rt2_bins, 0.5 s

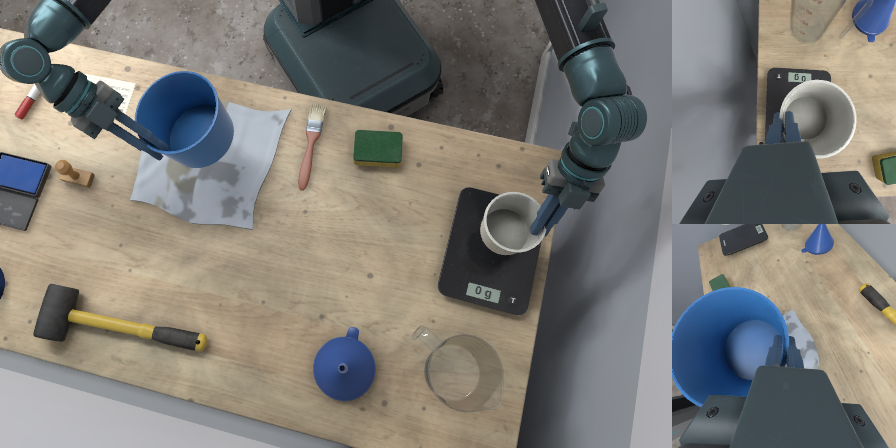R 472 -650 182, 57 37 -73, 35 -92 -20, 7. L 919 -159 144, 27 -36 -89, -64 -76 11, 4. Camera 964 -538 1095, -23 9 -97, 51 86 -4

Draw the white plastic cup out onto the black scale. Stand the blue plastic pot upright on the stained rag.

0 128 128 87 128 128 128 254 128 128 87 128 128 128 255
